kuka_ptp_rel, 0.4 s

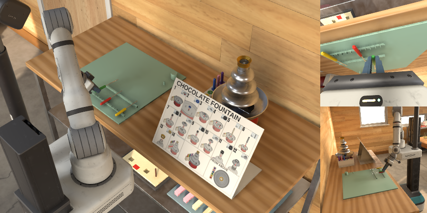R joints -64 41 118 96 -32 -32, 394 409 67, 59 -1 -81, 10 99 6, 11. Torso joints 532. Base. Camera -453 -906 1384, 50 53 -68, 71 -71 -3

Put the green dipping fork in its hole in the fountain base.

PTP_REL {A1 9.52, A2 -6.05, A3 3.60, A4 -0.22, A5 -2.08, A6 30.27}
GRIP(0.0)
